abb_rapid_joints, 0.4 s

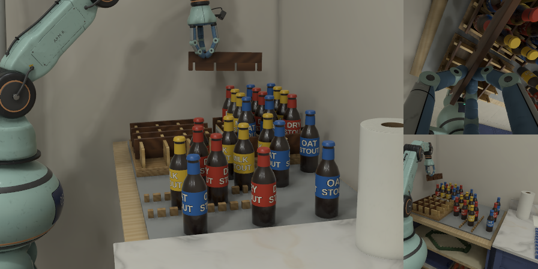R joints -28 38 47 -7 89 118, 561 270 307, 6 -6 -100, 0 -100 6, 4, tips 0 -13 147, 7 5 145, -7 5 144. Torso joints 317. Base. Camera 226 -1505 511, 17 95 -25, 98 -18 -3
MoveAbsJ [-28.3,38.4,47.1,-6.8,89.5,118.2], vmax, fine, tool0;
g_MoveTo 4.4;
Set_thumb [0.0,-13.3,147.1];
Set_index [7.0,5.2,144.6];
Set_middle [-6.7,5.5,144.3];
Set_torso [316.6];
Set_base [0.0,0.0,0.0];

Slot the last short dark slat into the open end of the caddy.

MoveAbsJ [-22.2,18.0,78.1,-4.8,77.8,113.8], vmax, fine, tool0;
g_MoveTo 0.0;
Set_thumb [0.0,2.4,139.0];
Set_index [5.2,-4.7,140.9];
Set_middle [-6.6,-4.0,141.8];
Set_base [0.0,-0.2,0.0];
